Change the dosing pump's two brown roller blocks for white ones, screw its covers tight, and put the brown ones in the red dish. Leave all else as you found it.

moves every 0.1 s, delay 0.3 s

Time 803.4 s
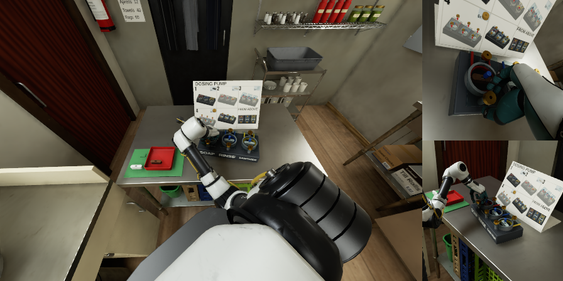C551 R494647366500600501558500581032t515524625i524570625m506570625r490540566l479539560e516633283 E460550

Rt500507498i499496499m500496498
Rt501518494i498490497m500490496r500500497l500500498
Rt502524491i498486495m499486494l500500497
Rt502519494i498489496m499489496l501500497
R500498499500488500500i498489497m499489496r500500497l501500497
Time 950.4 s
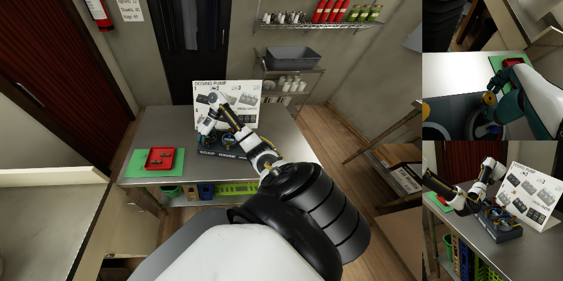C551 R494647366499600501428500431032t515523625i524570625m507571625r490540566l478539560e546612317 E460550

Rt500505500i500495500m500496500
R499498499m500490500
Rt500505500i500494500
Rt500505500i500494500m500495500
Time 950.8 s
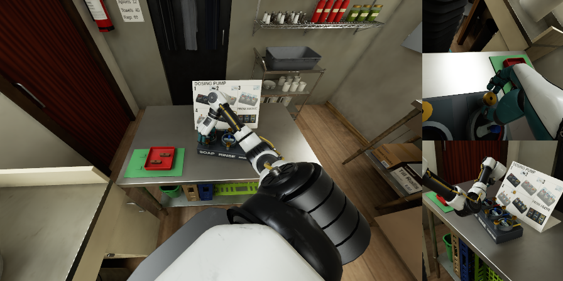C551 R494647367499600500428500431032t515523625i524570625m507571625r490540566l478539560e545612317 E460550

Rt500503499i499498499
Rt501510497i499496498m499496498r500501498l500501498
Rt501517495i499494498m499493497r500500497l501500497
Rt502520494i499492498m499491496l501501497
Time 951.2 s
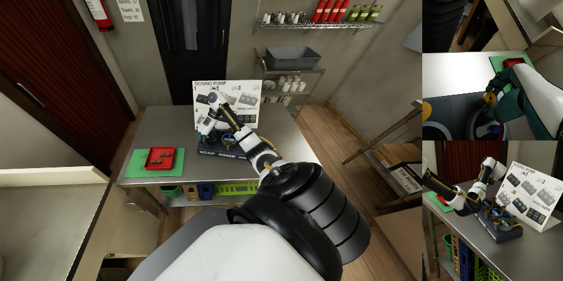C551 R494647367499600500428500431021t515527625i524564626m507563625r490540566l478539560e545612317 E460550

R499498499500502500500r500500497l501501497
R499498499500521500500t502519494i498490497m500490496r500500497
R500498499500543500500l500500498
R501498498500553500500m500492497r500500497l500500498
R500498498500553500500t502522493i498489497m499491496l500500498
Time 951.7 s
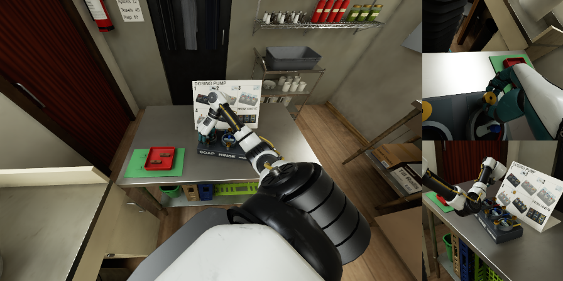C551 R494647367500600500427500432018t515529624i524563625m506562625r490540563l479540556e545612317 E460550

R500499498500551500500t503525491i498488496m499489495r500501497l500501498
R499499498501550501500t504527489i498487495m499487494l500501498
R499499498501550500500t504527490
R499498499501550500500r499501499
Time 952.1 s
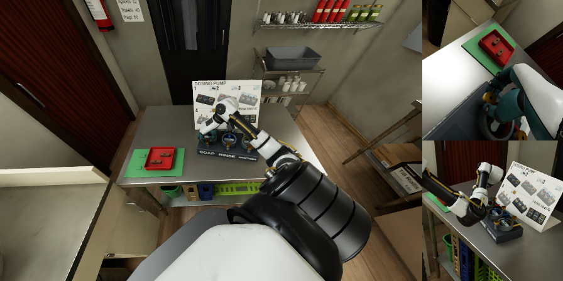C551 R494647367500600500400500491018t514529624i524563625m506562625r490540559l479540554e565610309 E460550

R499498499500550500500t505526490l500501499
R499498499500552500500
R499498499500554499500r500501499
R499498499500555499500
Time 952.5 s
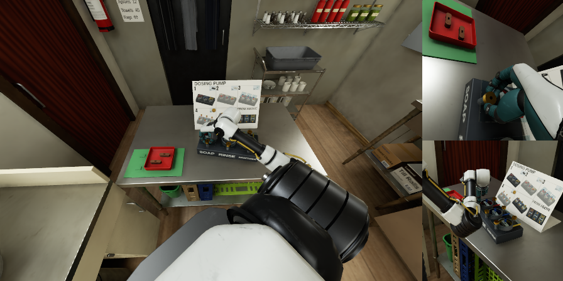C551 R494647367499600500418500558017t513530624i524563625m505561625r490541557l478541552e569616298 E460550

R498498499500556499500
R498498499500557499500
R499498499499558498500
R499498499499559499500
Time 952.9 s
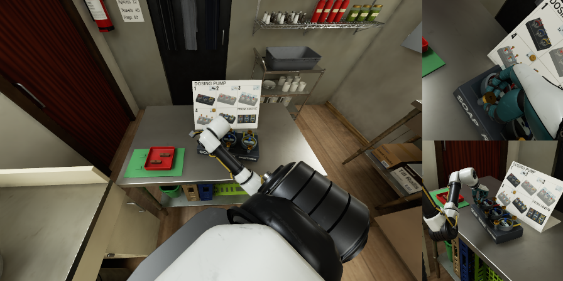C551 R494647367498600500479500598017t514530624i524563625m505561625r490542556l478542551e544632285 E460550

R498498499499559499500
R498498499499545499500
R499497499499523498500
hold
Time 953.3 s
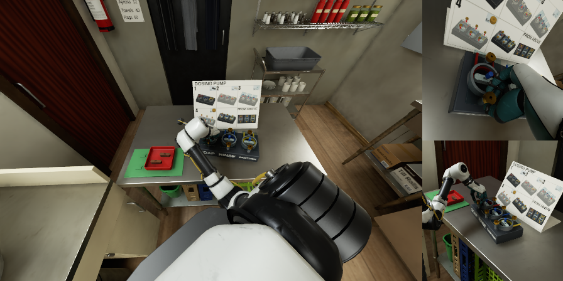C551 R494647367498600500557501582017t514530624i524563625m505561625r490542556l478542551e517633284 E460550

hold
R499498499500500500500t504519494i498491497m500491496
R499498499500496500500t501506499i500497499m500497499
R499498499500476500500t500499500i500501500m500501500
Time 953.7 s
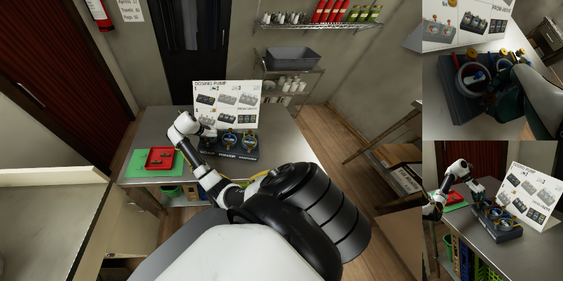C551 R494647367500600500585500553017t514530624i524563625m505561625r490542556l478542551e509630289 E460550

R499499499500455500500t500497500i500503500m500503500
R499499499500444500500t500495500i500505500m500506500
R500498499501442500500t501494500i500507500m501508500r500498503l500500503
R500498499501443500500t501496500i500504500m501508500r500498506l501498505
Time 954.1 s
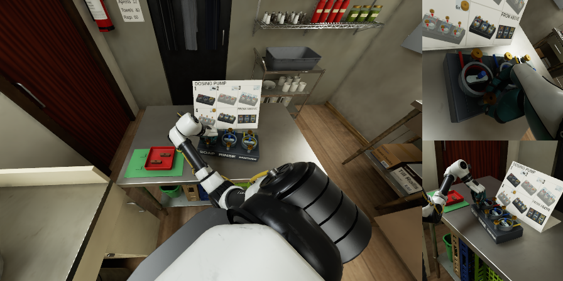C551 R494647367500600500571500570020t514528624i524564625m505563625r490542556l478542551e511631287 E460550

R500499499501444500500m501503500r500499505l501497505
R499499499500445500500r500500503l501498504
R499498498500446500500r500500502l500500503
R499498498499448500500r500500502l500500502
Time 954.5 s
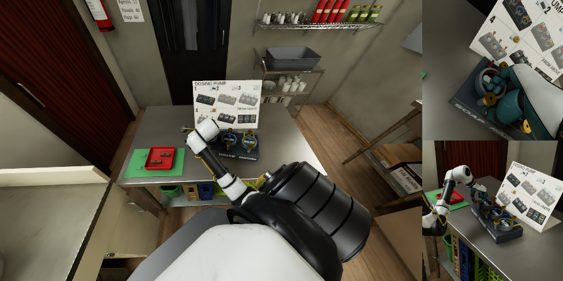C551 R494647367500600501498499600033t515523624i524570625m506571625r490540560l478541554e531634282 E460550

R500499498499449501500t500501500r500500502l500500502
R500499499499450501500r500500502
R500499500499451501500r500500502
R499498501499451500500r500500502
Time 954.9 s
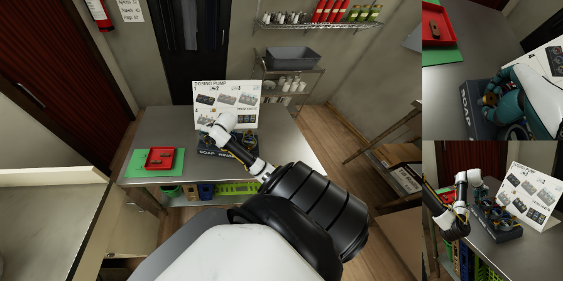C551 R493647367501600501429500570033t515523624i524570625m506571625r490540563l478540558e561624293 E460550

R500498501500451500500
R499498500500450500500
R500499500499447500500
R499498500499444500500
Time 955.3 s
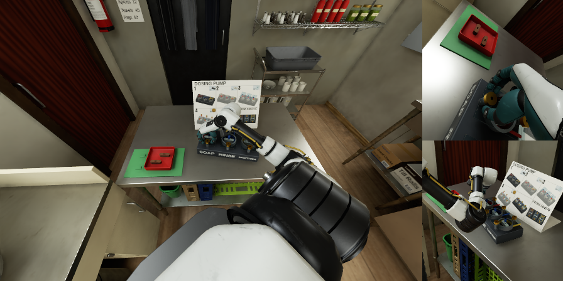C551 R493647366500600501400500507032t515524624i524570625m506571625r490540566l478540559e569610306 E460550

R499498499499458500500
R499497498499480499500
hold
hold
